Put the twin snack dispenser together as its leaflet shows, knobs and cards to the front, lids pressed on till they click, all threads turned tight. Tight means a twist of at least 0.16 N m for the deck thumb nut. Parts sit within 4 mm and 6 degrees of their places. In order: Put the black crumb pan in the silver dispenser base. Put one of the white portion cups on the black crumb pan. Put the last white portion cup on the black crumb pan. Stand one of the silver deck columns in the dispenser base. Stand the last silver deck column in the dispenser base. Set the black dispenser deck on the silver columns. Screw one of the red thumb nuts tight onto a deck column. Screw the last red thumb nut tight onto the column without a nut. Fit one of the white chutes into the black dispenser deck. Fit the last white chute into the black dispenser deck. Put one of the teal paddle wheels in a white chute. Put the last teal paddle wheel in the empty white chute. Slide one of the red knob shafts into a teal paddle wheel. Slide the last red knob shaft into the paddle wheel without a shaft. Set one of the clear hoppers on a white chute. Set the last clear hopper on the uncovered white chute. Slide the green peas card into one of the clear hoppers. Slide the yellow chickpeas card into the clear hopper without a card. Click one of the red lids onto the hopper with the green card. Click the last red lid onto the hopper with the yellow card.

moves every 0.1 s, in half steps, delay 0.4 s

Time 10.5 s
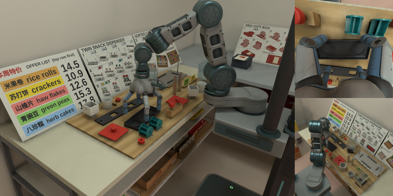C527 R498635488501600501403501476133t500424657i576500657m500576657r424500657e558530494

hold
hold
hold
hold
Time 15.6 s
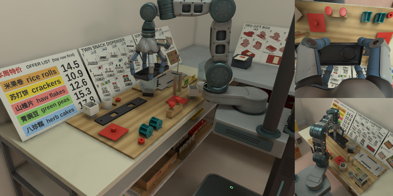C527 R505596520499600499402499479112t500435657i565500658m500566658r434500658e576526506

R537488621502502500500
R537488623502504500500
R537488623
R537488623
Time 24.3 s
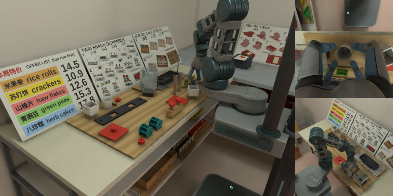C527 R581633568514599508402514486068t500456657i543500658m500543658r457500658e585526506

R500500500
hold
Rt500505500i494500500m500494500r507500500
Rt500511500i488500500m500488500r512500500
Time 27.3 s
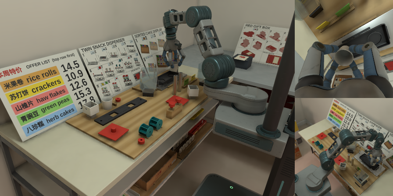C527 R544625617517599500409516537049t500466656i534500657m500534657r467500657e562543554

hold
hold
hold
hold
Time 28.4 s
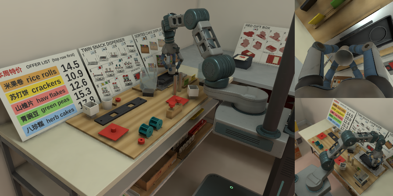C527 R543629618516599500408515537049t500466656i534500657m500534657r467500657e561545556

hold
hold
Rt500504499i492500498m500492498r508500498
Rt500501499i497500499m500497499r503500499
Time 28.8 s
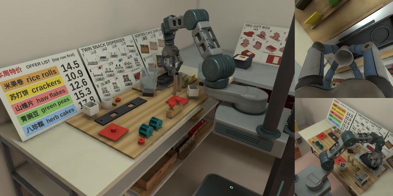C527 R543632618516599500408515537049t500466656i534500657m500534657r467500657e561546556

Rt500499500i501500500m500501500r499500500
Rt500497500i503500500m500503500r497500500
Rt500496500i504500500m500504500r496500500
hold
Ri504500500m500503500r496500500
Rt500498501m500503500r496500500
Rt500498501
Rt500498501
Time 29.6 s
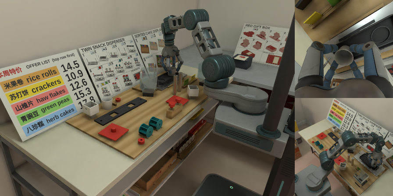C527 R543632618516599500408515537056t500462656i537500657m500537657r463500657e561546556

Ri501500500m500501500
hold
hold
R500478500t500497500i503500500m500503500r498500500
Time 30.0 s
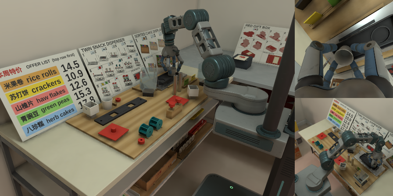C527 R543632618516599500408515537063t500459657i541500657m500541657r459500657e561546556

R498452500e499494487
R487432493502498502500t500498500
R468424487503494503500
R436430476503486505500r499500500
R406448463503476507500
R387468455506470510500
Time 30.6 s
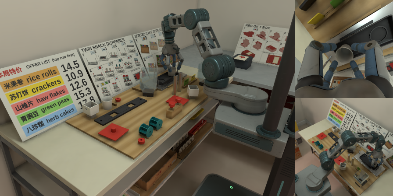C527 R543626618515599500408514537067t500457657i543500657m500543657r457500657e561544554

R381482454506468511500
R381492454507466514500
R381500454507464516500
R383502446510462519500
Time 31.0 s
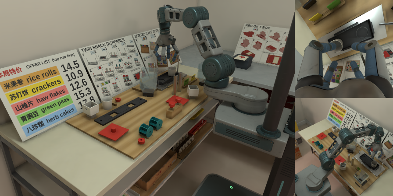C527 R527612612510599505404509525068t500456657i544500657m500544657r457500657e556542548

R386502438512462521500
R393502428512462521500
R401504417512462521500e490488445
R410504407507462516500e487492446
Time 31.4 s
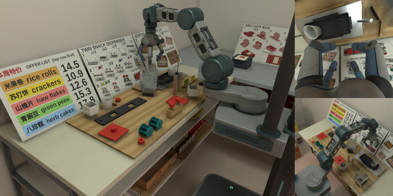C527 R502611602499599511400499500068t500456657i544500657m500544657r457500657e550543540

R420502399504462509500e482498453
R431504393500462500500
R441506387496462491500
R452504381493462484500
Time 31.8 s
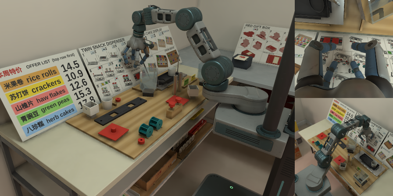C527 R479612586481597517405487472068t500456657i544500657m500544657r456500657e547541530

R461504377492464482500
R466506376492466480500
R470512375493468478500
R471522377494470480500
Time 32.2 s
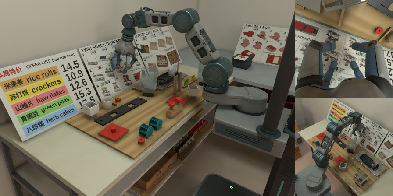C527 R465613562480597510416489447068t500456657i544500657m500544657r456500657e541543522

R475532382497472487500
R479544399498480491500
R484552423499490496500
R489552457498496498500
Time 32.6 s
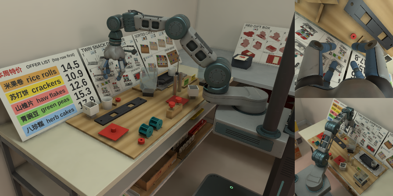C527 R458615535494600502431497428068t500456657i544500657m500544657r456500657e531551513

R494544478
R497524493
R500508500
hold
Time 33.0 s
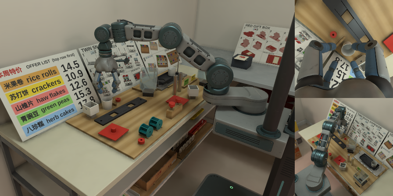C527 R454624516500600501440500420068t500456657i544500657m500544657r456500657e526556506

hold
hold
hold
hold
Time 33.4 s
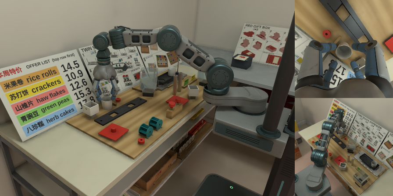C527 R454629514500600500441500420068t500456657i544500657m500544657r456500657e525557505

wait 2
R502516500
R504532501
R502534500
R502528500
R502516500
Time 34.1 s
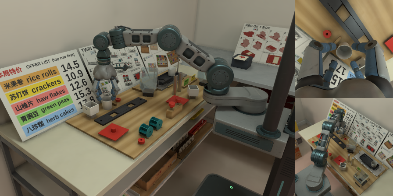C527 R454629514500600500441500420068t500456657i544500657m500544657r456500657e525557506

hold
hold
R500500500t500506500i495500500m500495500r505500500
Rt500512500i489500500m500489500r511500500
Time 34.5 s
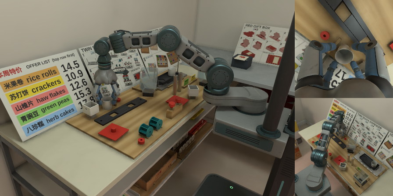C527 R454636514500600500441500420068t500456657i544500657m500544657r456500657e525557506

Ri489500500m500489500r511500500
Rt500502499i496500499m500496499r504500499
Rt500504498i493500498m500492498r507500498
Rt500508497i489500496m500488496r511500496
Rt500508498
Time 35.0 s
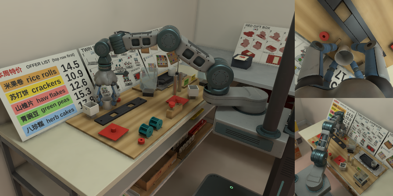C527 R454636514500600500441500420054t500464658i538500657m500537657r463500657e525557506

hold
hold
R502476502
R504452509500502502500
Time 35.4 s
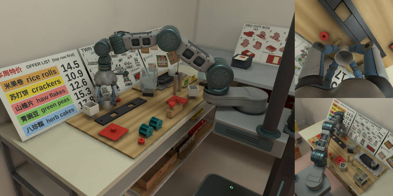C527 R454636514500600500441500420048t500467657i534500657m500535657r466500657e525557506

R511432527499508504500
R520422547501514504500e530464513
R533422573501520506500e543454520
R542430589502524511500e553448530
R547442602503526513500e560450536
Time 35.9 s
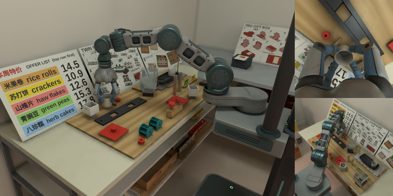C527 R455629516499600500440499420048t500467657i534500657m500535657r466500657e527554507

R550450609503528513500e560456536
R555456606503528513500e559462531
R561458603503530513500e560466527
R569458599502532511500e558470523
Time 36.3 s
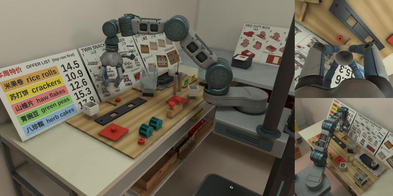C527 R462614532492600502428496431048t500467657i534500657m500535657r466500657e538543513

R575456596500532508500e555474522
R581458589499530504500
R586458582498530500500
R592458575497532495500
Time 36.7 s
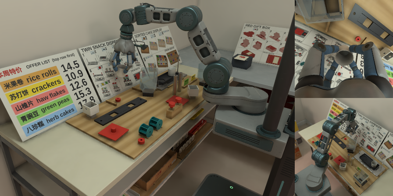C527 R474604555483598507416489447048t500467657i534500657m500535657r466500657e551536519

R599462571495532493500
R604476568494530490500
R605496564490530490500
R592534557488530489500
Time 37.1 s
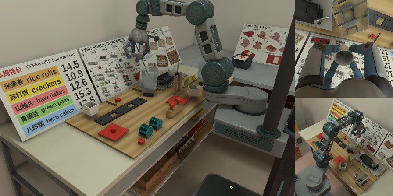C527 R492595573482598510406486468048t500467657i534500657m500535657r466500657e561532523

R578572548488528487500
R554602534490526488500
R535614520492522490500
R520610511495516493500
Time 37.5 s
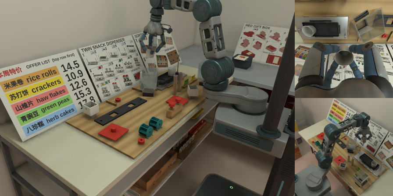C527 R514592587490599507401491491048t500467657i534500657m500535657r466500657e568530529

R509596506497510495500
R502572500
R502550500
R500526500
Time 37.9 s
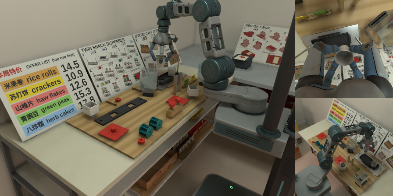C527 R524614594499600501400498509048t500467657i534500657m500535657r467500657e565533536

R500508500
hold
hold
hold
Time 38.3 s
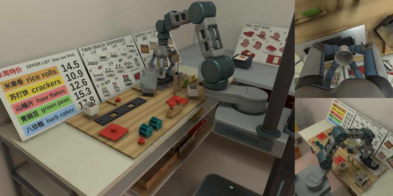C527 R525628594500600500401500512048t500467657i534500657m500535657r467500657e563536539

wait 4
R500508500
R498518498
R498520498
R500516498
R502510500
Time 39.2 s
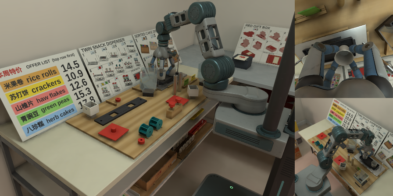C527 R525628594500600500401500512048t500467657i534500657m500535657r467500657e563536539

hold
R500500500
hold
Rt500504499i492500498m500491497r507500498
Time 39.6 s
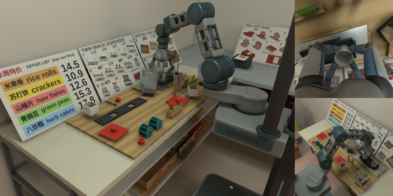C527 R525632594500600500401500512048t500467657i534500657m500535657r467500657e562536540

Rt500501499i497500499m500497499r502500499
Rt500499500i501500500m500501500r499500500
Rt500497500i503500500m500503500r497500500
Rt500495500i505500500m500505500r495500500
Rt500493500i507500500m500506500r494500500
Ri504500500m500504500
Rt500497501r497500501
Ri500500501
hold
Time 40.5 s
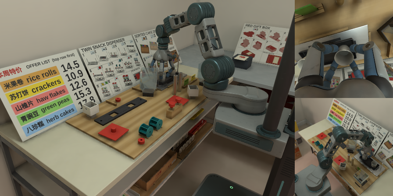C527 R525632594500600500401500512057t500463657i538500657m500538657r463500657e562536540

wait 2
R500476500
R503450497e509490479
R519430478500492500500e522478458
R538424455500484500500
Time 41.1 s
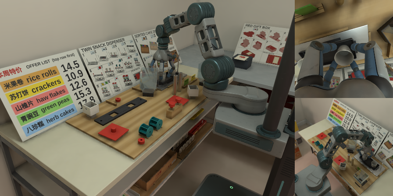C527 R525632594500600500401500512064t500458658i541500658m500541657r458500658e562536540

R562436430500476500500
R578456415500474500500
R579472411498474498500
R571482419498478498500
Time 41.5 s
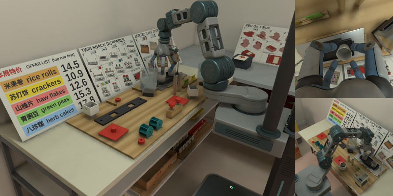C527 R529619589500600500400499507064t500458658i541500658m500541657r458500658e567532532

R554494440498486498500
R538504459
R519506480
R506504493
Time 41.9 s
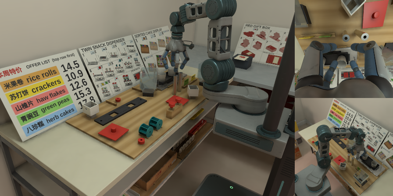C527 R545612572499600501401499489064t500458658i541500658m500541657r458500658e580526511

hold
hold
hold
hold
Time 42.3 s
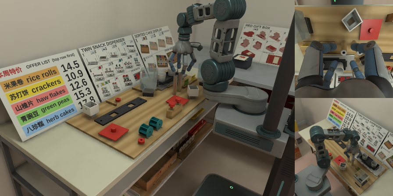C527 R550613566500600501401500486064t500458658i541500658m500541657r458500658e583526505

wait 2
R502500500500498500500
hold
R500500500
hold
R500502500t500507500i493500500m500495501r506500500
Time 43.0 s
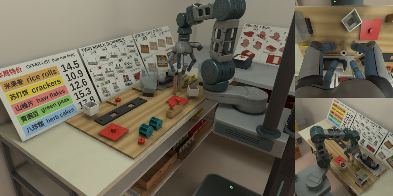C527 R550613566500600500401500486064t500458658i541500658m500541657r458500658e582526505

R502514502t500513500i487500500m500489501r512500500
R502528502t500513500i487500500m500489501r513500500
R502540500t500506500i494500500m500493500r506500500
R500544500t500504500i496500500m500494500r505500500
R500538500t500504498i495500498m500494498r505500498
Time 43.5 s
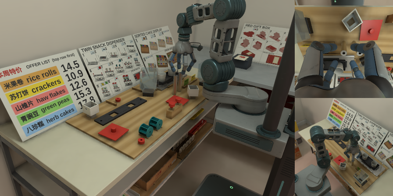C527 R550614566500600500401500485054t500465658i536500658m500537658r463500658e582526506

R500526500t500501499i499500499m500498499r501500499
R500514500i499500500m500499500r501500500
R500504500t500499501
hold
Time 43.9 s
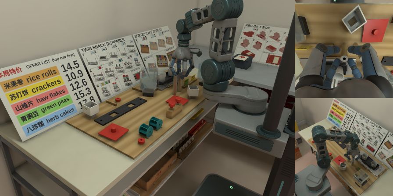C527 R550622567500600500401500485036t500473657i528500658m500528658r472500657e581526509

hold
Rt500505500i494500500m500494500r506500500
Rt500504499i496500499m500496499r503500499
Rt500510496i485500494m500485494r515500494
Rt500505500i495500500m500495500r505500500
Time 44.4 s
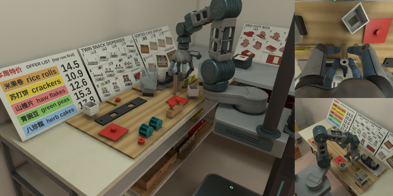C527 R550624567500600500401500485035t500473657i527500658m500527658r473500657e580526510

Rt500502501r502500501
Rt500501500i496500499m500497499r503500499
Rt500510493i482500489m500482489r518500489
Rt500518488i470500479m500470479r530500480
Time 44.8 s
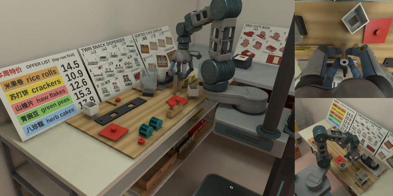C527 R550624566500600500401500485019t500481656i518500656m500519655r481500655e580526510

Rt500519488i470500478m500470479r530500479
Rt500517490i471500480m500472481
hold
hold
R502478500
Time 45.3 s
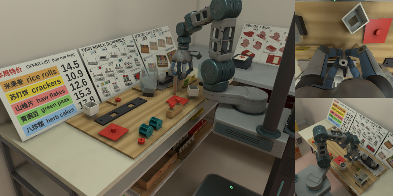C527 R550624566500600500401500485016t500482655i516500655m500517655r482500655e580526510

R502456502
R502438511
R501430525
R502428558
R505432589
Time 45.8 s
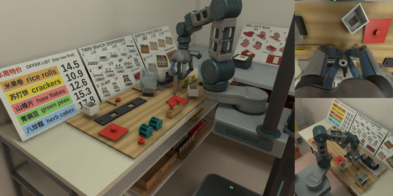C527 R550621567500600500401500485015t500482654i516500655m500517655r482500655e581526508

R508440612
R509448621
R508452624
R510454625e486522612
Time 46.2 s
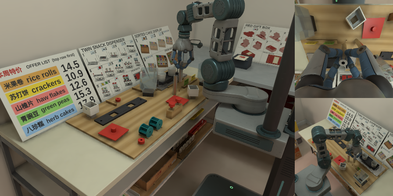C527 R551606575500600501401500485015t500482654i516500655m500517655r482500655e582526514

R510454625
R508456623
R508462614
R509470600
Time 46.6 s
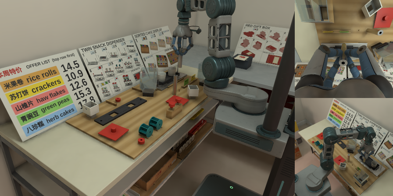C527 R552595600500600500401500485015t500482654i516500655m500517655r482500655e579529536

R506484575
R503496552
R500502527
R500500510
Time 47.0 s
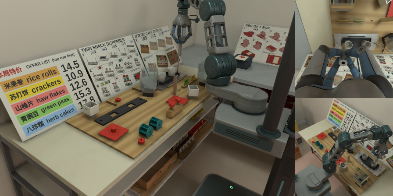C527 R554586624501600500401500485015t500482654i516500655m500517655r482500655e578538561

hold
hold
R500500500
hold
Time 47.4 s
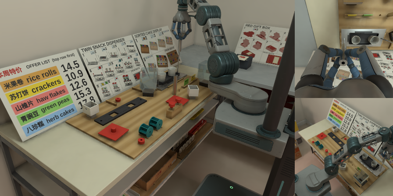C527 R555585634500600500401500485015t500482654i516500655m500517655r482500655e578543570

hold
hold
hold
R500502500
